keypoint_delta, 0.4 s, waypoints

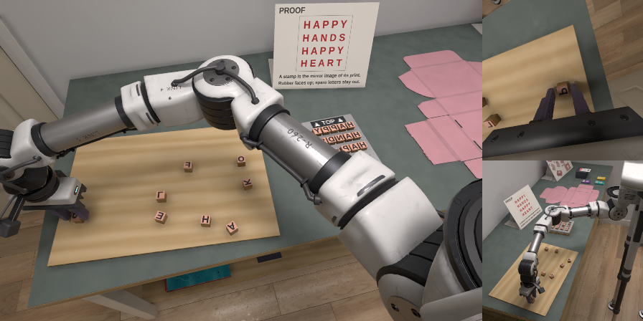R -371 572 248, 0 100 0, -100 0 -3, 31. Base. Camera 612, 0 83 56, 100 0 0

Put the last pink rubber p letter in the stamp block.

R500504500469500499530499501
